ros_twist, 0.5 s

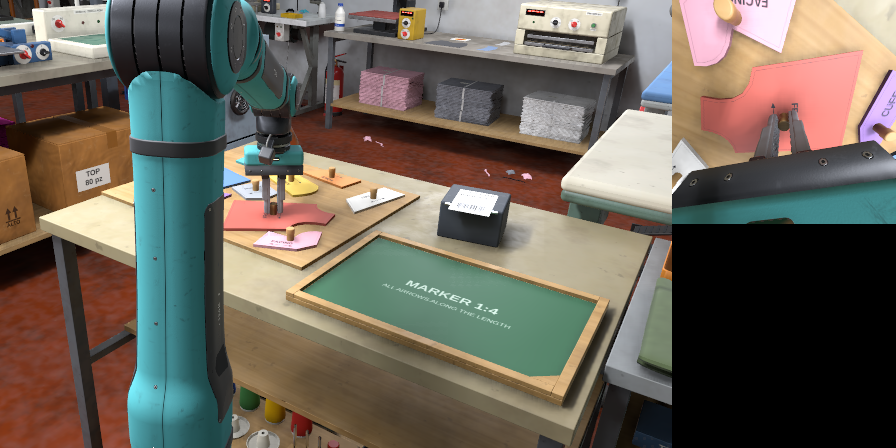R 627 152 832, 0 0 -100, -50 87 0, 15. Camera -429 -352 1322, 86 30 -41, 35 -94 5

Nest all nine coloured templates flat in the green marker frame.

twist: {linear: {x: -0.011, y: -0.034, z: 0.091}, angular: {x: 0.00, y: 0.00, z: -0.14}}
gripper: {position: 0.000}
